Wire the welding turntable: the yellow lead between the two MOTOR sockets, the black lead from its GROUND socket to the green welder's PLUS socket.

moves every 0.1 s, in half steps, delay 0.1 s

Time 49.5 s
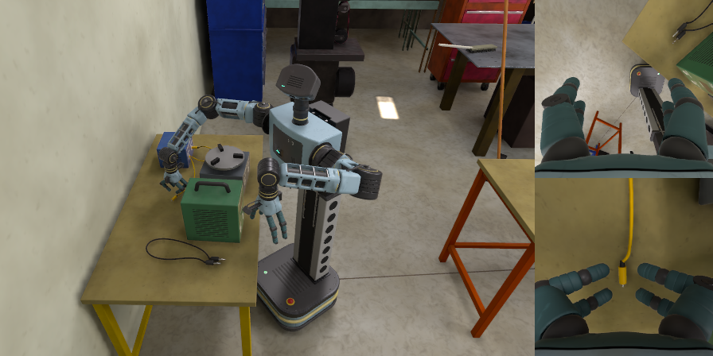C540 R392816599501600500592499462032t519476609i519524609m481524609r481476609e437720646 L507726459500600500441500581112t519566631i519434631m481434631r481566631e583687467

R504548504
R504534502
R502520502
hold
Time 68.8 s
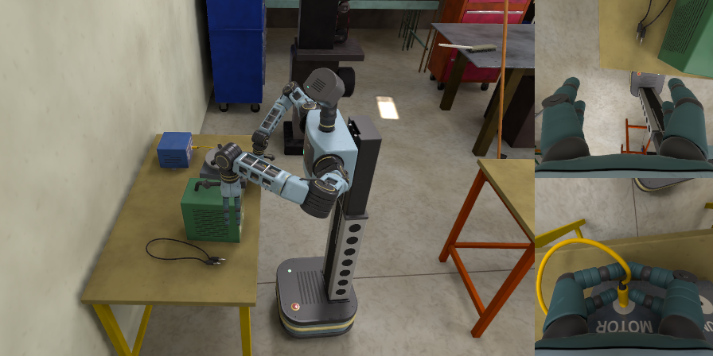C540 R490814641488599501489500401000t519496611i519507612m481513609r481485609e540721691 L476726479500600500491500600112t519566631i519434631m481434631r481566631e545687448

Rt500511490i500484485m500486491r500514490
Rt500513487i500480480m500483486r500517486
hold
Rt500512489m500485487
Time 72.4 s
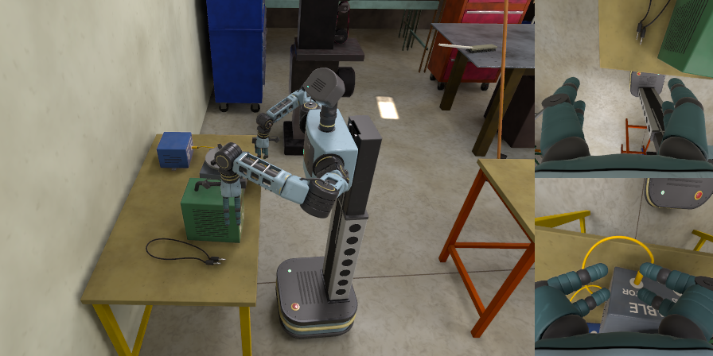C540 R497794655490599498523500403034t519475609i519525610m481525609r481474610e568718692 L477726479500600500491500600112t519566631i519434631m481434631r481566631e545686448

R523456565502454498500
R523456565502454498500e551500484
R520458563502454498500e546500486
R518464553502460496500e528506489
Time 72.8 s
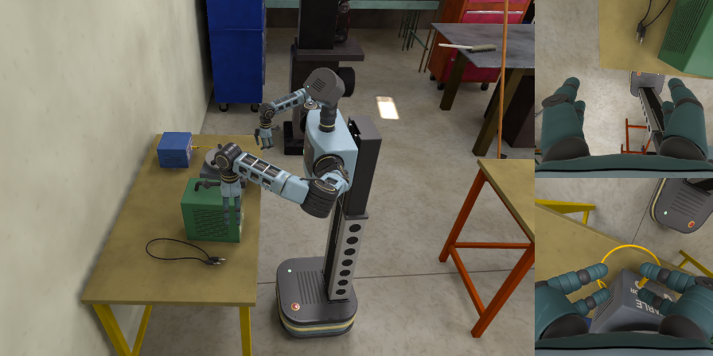C540 R501787666492600496548500412034t519475609i519525610m481525609r481474610e578717689 L477726479500600500491500600112t519566631i519434631m481434631r481566631e545686448

R514472542502470498500e522500493
R509482526502482498500
hold
hold
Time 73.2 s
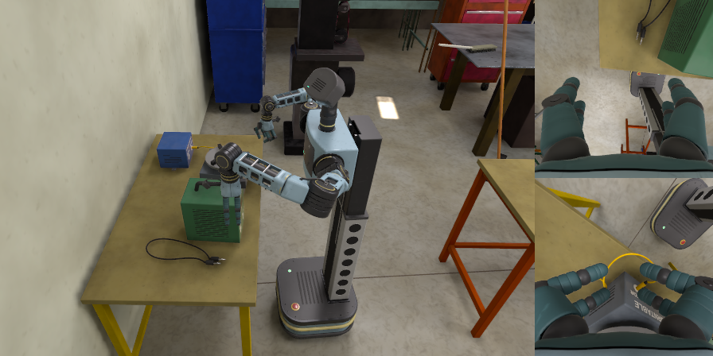C540 R502783672494600496562500421034t519475609i519525610m481525609r481474610e580717688 L477726479500600500491500600112t519566631i519434631m481434631r481566631e545687448

hold
hold
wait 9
B499496495
B495484481
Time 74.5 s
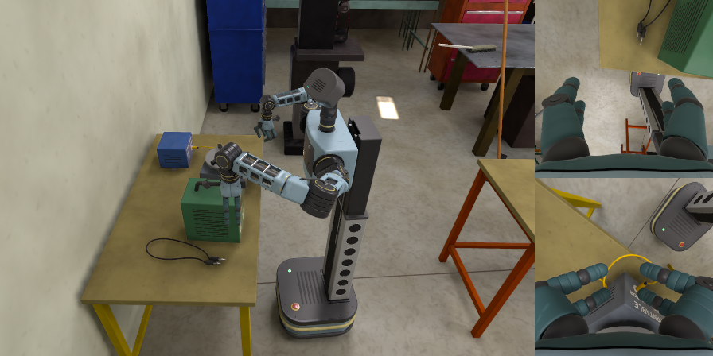C540 R503782673494600496562500422034t519475609i519525610m481525609r481474610e581717689 L476726480500600500491500600112t519566631i519434631m481434631r481566631e545687449

B489470464
B486461453
B485460451
B488467459
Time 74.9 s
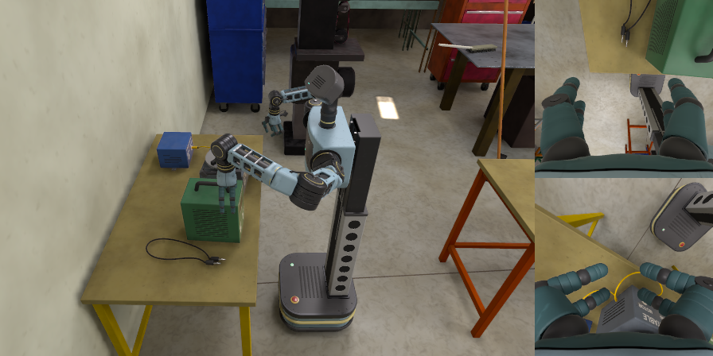C540 R519783694494600497553500415034t519475609i519525610m481525609r481474610e601717702 L471726505500600500502500600112t519566631i519434631m481434631r481566631e534686470

B493480476
hold
hold
hold
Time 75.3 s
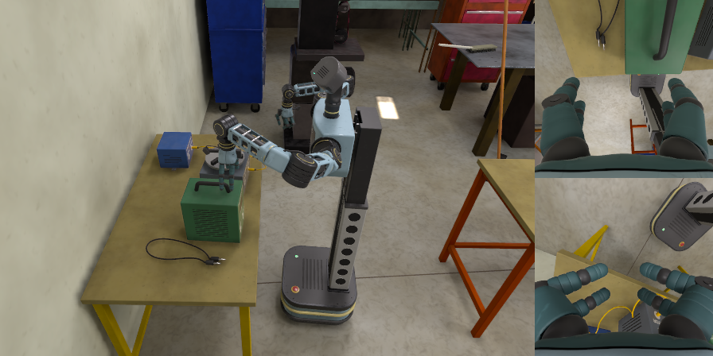C540 R529783706494600497548500412034t519475609i519525610m481525609r481474610e608717707 L470726520500600500508500600112t519566631i519434631m481434631r481566631e532687476

hold
hold
hold
hold
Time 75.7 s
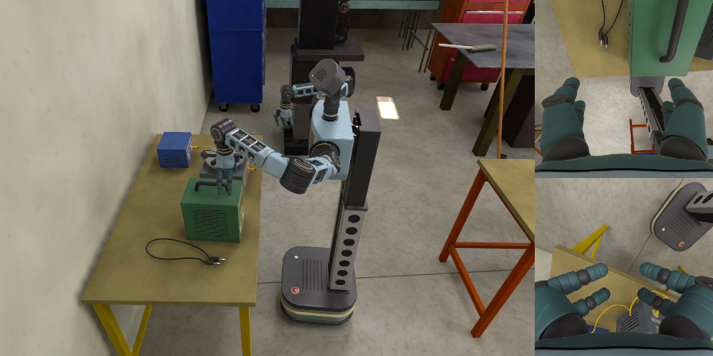C540 R528783705494600497548500412034t519475609i519525610m481525609r481474610e608717707 L469726519500600500508500600112t519566631i519434631m481434631r481566631e531687477

hold
R500498494500500500500
hold
hold
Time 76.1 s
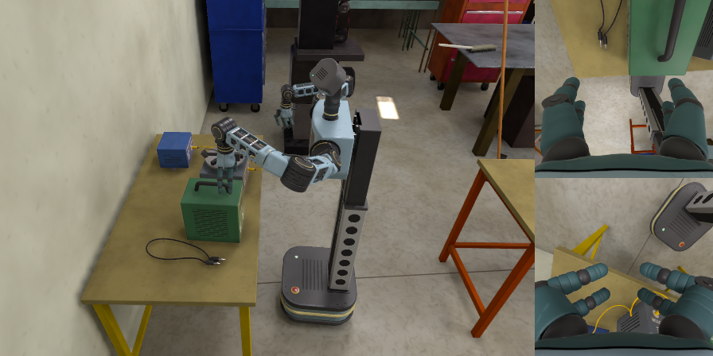C540 R528783705494600497548500412034t519475609i519525610m481525609r481474610e608717707 L469727519500600500508500600112t519566631i519434631m481434631r481566631e531687477

hold
L490512488500502500500t500488500i500512500m500512500r500488500
L473528473
L450550454500504498500t500489500i500511500m500511500r500489500
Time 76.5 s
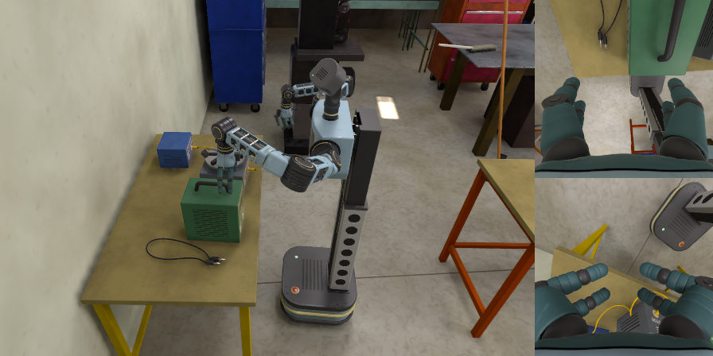C540 R529783705494600497548500412034t519475609i519525610m481525609r481474610e608717707 L468727518500600500509500600105t519560632i519439632m481439632r481561632e531687477

L434568443500506496500t500489499i500510499m500510499r500490499
L428584437500508496500t500489498i500511500m500511500r500489500
L432594439498510498500t500489494i500511496m500511496r500489496e460538510
L442606446498510498500t500492493i500512489m500512489r500488489
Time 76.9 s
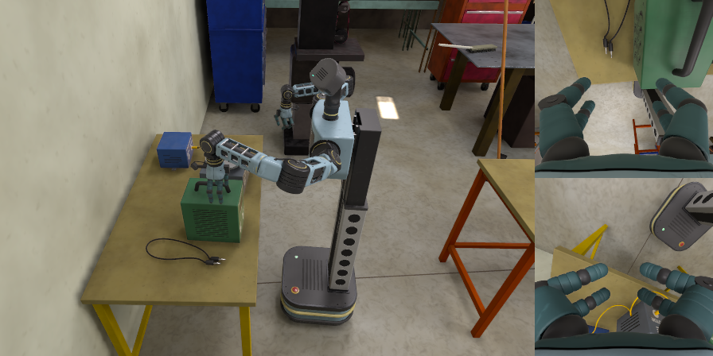C540 R528783705494600497548500412034t519475609i519525610m481525609r481474610e608717707 L458739509503600501512499599077t519545630i519452631m481452631r481548631e525691478

L452614456498508498500t500494491i500506493m500506493r500494493e462552507
L465626465498508498500t500498497i500503497m500503497r500497497
L473632473498508498500t500495498i500507500m500507500r500493500
L479638479498510498500t500500498i500501496m500501496r500498496
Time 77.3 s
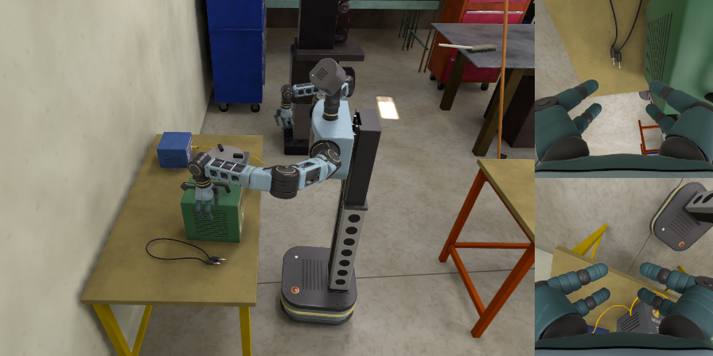C540 R528783705494600497548500412034t519475609i519525610m481525609r481474610e608717707 L449758502505600499517500599062t519539622i519461624m481461624r481539624e519700480

L481638481t500497499i500505499m500505499r500495499
L481638483500508500500t500495498i500508498m500508498r500492498
L481634483500508500500t500501499i500498498m500498498r500502498
L485614485500508500500
